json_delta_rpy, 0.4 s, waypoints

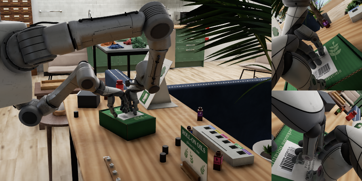R 601 -128 90, 1 0 -100, 32 95 0, 35, tips 14 25 134, 25 76 135, 6 76 135, -12 76 131. L 529 -123 98, 24 -4 -97, -96 16 -24, 32, tips 15 -26 134, 25 -75 136, 7 -75 136, -12 -75 131. Base. Camera -408 -1157 571, 68 68 -26, 70 -71 -1

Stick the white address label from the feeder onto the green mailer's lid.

{"right": {"position": {"x": -1.7, "y": -3.0, "z": -13.1}, "rotation": {"roll": 0.4, "pitch": 0.2, "yaw": 0.0}, "grip": 0.39, "thumb": {"thumb_x": -1.0, "thumb_y": -6.5, "thumb_z": 0.7}, "index": {"index_x": 0.0, "index_y": -2.1, "index_z": -0.1}, "middle": {"middle_x": -0.2, "middle_y": 1.1, "middle_z": 1.2}}, "left": {"position": {"x": -0.1, "y": 0.2, "z": 1.1}, "rotation": {"roll": 0.0, "pitch": 0.1, "yaw": 0.0}, "thumb": {"thumb_x": 0.4, "thumb_y": 0.0, "thumb_z": 0.1}, "index": {"index_x": 0.0, "index_y": -0.2, "index_z": 0.4}, "middle": {"middle_x": 0.0, "middle_y": -0.1, "middle_z": 0.0}, "ring": {"ring_x": 0.0, "ring_y": -0.1, "ring_z": 0.0}}}
